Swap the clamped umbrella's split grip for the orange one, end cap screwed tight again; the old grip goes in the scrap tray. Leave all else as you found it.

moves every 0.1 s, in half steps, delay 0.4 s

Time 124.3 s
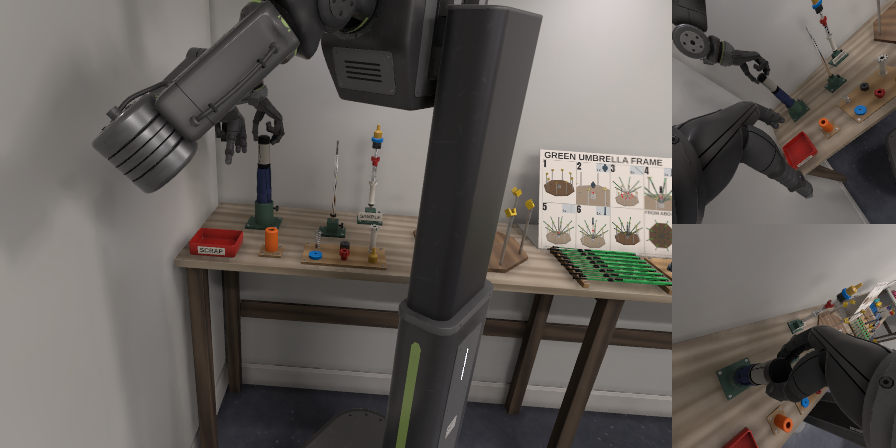C523 R451572564481598491589522541033t513516605i520562605m505562605r492533556l482533550e502485557 L447562482500600500493500400080t513511603i520411604m505410605r492466555l482467550e441536387

R502500502500446500500t501520495i499491498m500492497r500500497l501500498e504482502
R502498502500430500500l501500498
R502498502500426500500i499491498m500492497r500500498l501501498
R502498500500444500500r500500498e511496511
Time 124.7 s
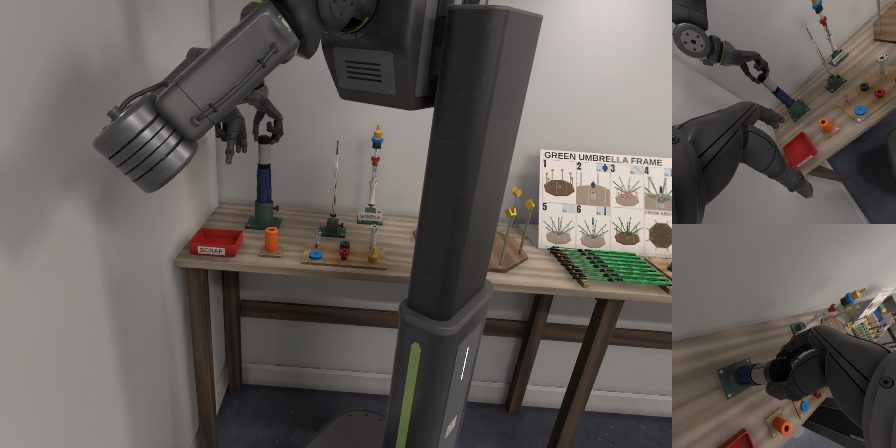C523 R451572564481598489586522547030t513517605i520560606m505560605r492533555l482533550e502484557 L447562482500600500493500400080t513511603i520411604m505410605r492466555l482467550e441536387

Rt500518495r500500498l500500498
hold
Rr500500498l500500498
hold
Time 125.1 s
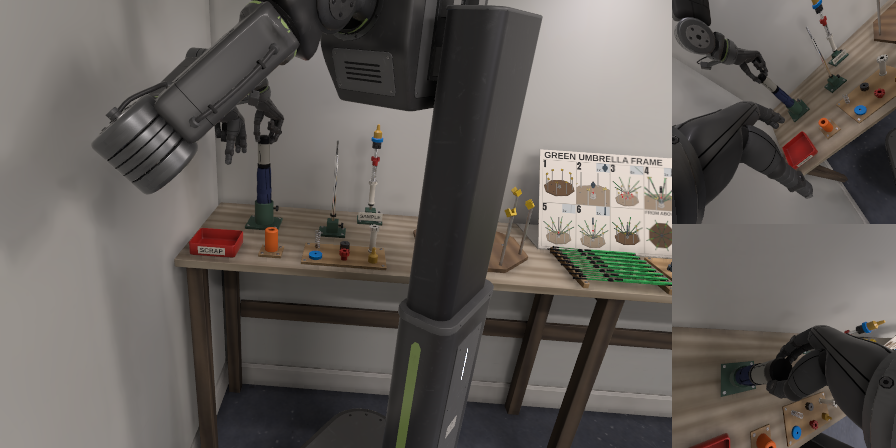C523 R451572564486598484565522573028t514519604i520559605m505559605r492533552l482533547e503481558 L447562482500600500493500400080t513511603i520411604m505410605r492466555l482467550e441536387

hold
R502498500500472502500t499518495r500501498l500501498
R502498502500442502500
R500498500500404500500e538500531
R500498500500378500500e562520550
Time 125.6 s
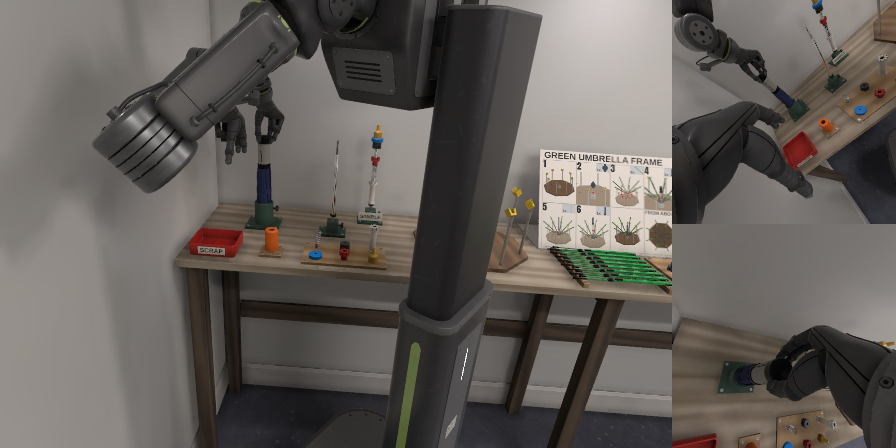C523 R451572564488598482554521581028t514519604i520560605m505559605r492533550l482534545e505481559 L447562482500600500493500400080t513511603i520411604m505410605r492466555l482467550e441536387

R498500500498362500500e580538561
R498498498498356502500r500501499l500501500
R498498498500354502500e573526545
R500498496500352502500
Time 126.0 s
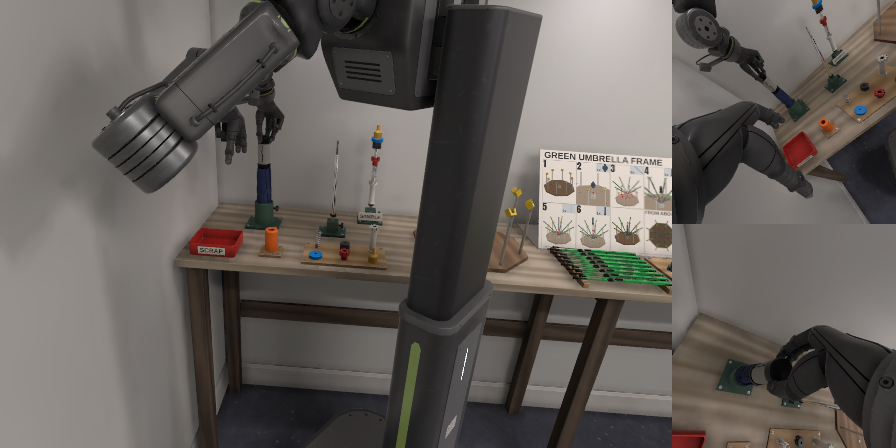C523 R451572564493598480531521593028t513519604i520560605m505559605r492534548l482534543e507480561 L447562482500600500493500400080t513511603i520411604m505410605r492466555l482467550e441536387

R500498494500352500500
R500498494500352500500
R502498494500354500500
R502498494498358502500
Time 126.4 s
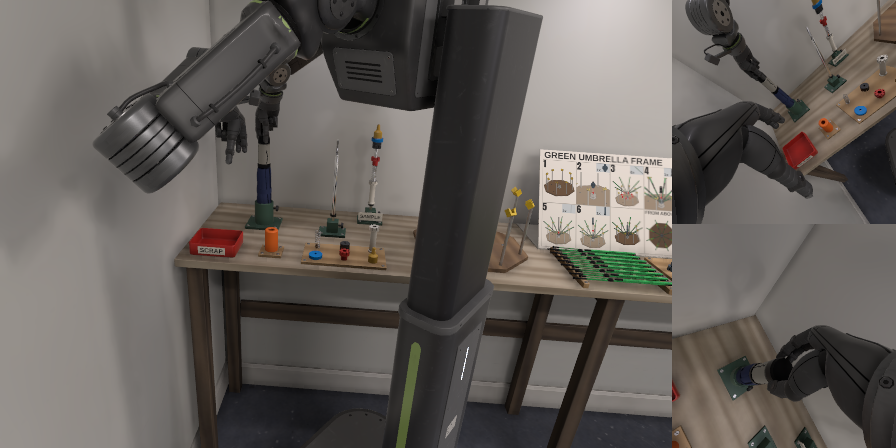C523 R451572564510598481455522587028t513519604i520560605m505560605r492535547l482535543e519484570 L447562482500600500493500400080t513511603i520411604m505410605r492466555l482467550e441536387

R504498494498358502500
R504498494498356502500
R506498496498354502500
R506498494498352500500
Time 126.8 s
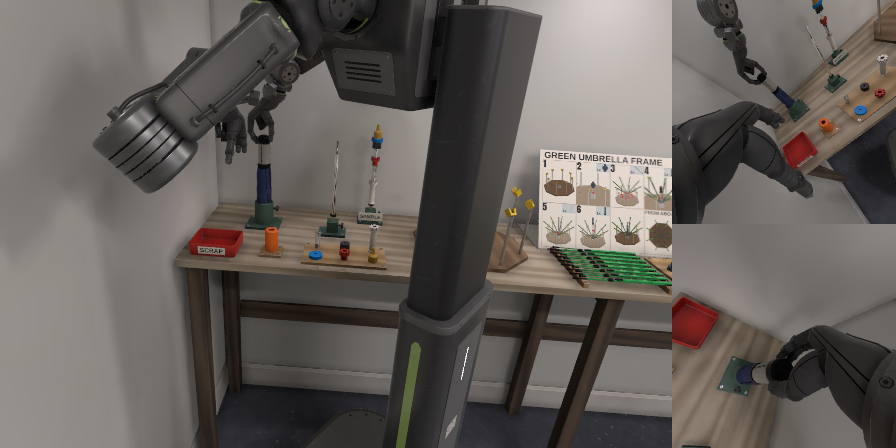C523 R451572564522597495405523523028t512520604i520560605m505560605r492535547l482535543e527485574 L447562482500600500493500400080t513511603i520411604m505410605r492466555l482467550e441536387

R506498496498350500500e442538468
R508498495500350500500
R508498495500350500500t502517496m500490498r499501500e423504455
R508500495500352500500e412482448
